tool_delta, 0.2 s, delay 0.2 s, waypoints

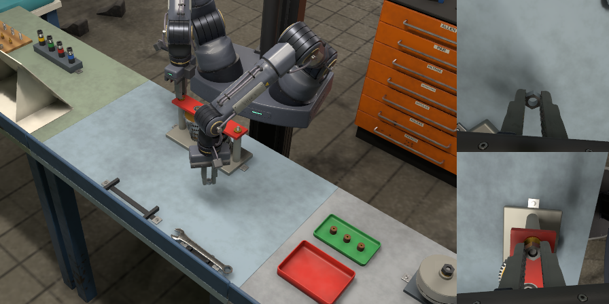R -118 1082 1452, 0 100 1, 51 -1 86, 16. L -19 1155 1133, -1 100 -1, -99 -1 -17, 16. Base. Camera 1246, 2 68 74, 100 -3 0

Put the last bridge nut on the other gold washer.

R500500500500500500484 L436453452500500535484 B500500500
